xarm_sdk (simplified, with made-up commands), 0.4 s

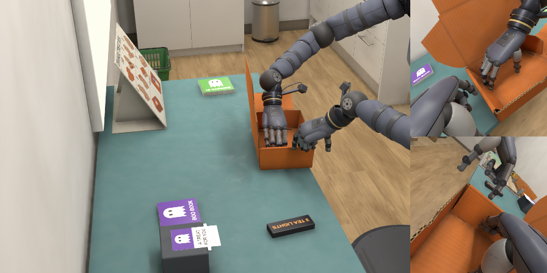R 546 5 24, 1 15 -99, 6 99 16, 94, tips 15 -8 124, 21 101 125, 4 101 126, -12 101 121, -28 101 104. L 476 118 87, -6 -28 -96, -97 23 0, 57, tips 15 2 125, 15 -96 125, 6 -44 74, -10 -40 67, -21 -39 59. Base. Camera 875 1506 952, -5 -87 -50, -100 8 -4
right.set_servo_cartesian([545.9, 4.7, 23.8, 171.1, 0.1, 176.7])
right.set_gripper_position(831)
right.move_thumb(15.0, -7.8, 124.1)
right.move_index(21.0, 101.0, 125.2)
right.move_middle(4.0, 101.1, 125.5)
right.move_ring(-12.5, 101.4, 121.4)
right.move_little(-27.9, 100.9, 104.1)
left.set_servo_cartesian([476.1, 118.2, 87.1, -179.9, -16.6, -103.3])
left.set_gripper_position(504)
left.move_thumb(14.7, 2.3, 124.7)
left.move_index(14.9, -95.6, 125.3)
left.move_middle(6.3, -43.7, 74.4)
left.move_ring(-10.0, -40.4, 66.7)
left.move_little(-21.3, -39.5, 59.3)
base.move(0.0, 0.0, 0.0)

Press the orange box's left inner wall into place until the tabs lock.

right.set_servo_cartesian([545.6, 2.9, 17.3, 170.6, -0.2, 176.8])
right.set_gripper_position(821)
right.move_thumb(15.1, -6.2, 124.8)
right.move_index(21.0, 101.4, 125.1)
right.move_middle(4.1, 102.0, 125.4)
right.move_ring(-12.6, 101.4, 121.3)
right.move_little(-27.9, 101.0, 104.6)
left.set_servo_cartesian([506.5, 117.9, 22.5, -179.9, -25.0, -103.5])
left.set_gripper_position(503)
left.move_thumb(14.8, 2.2, 124.8)
left.move_index(15.0, -95.8, 125.3)
left.move_middle(6.3, -43.7, 74.2)
left.move_ring(-10.0, -40.3, 66.7)
left.move_little(-20.9, -39.6, 58.9)
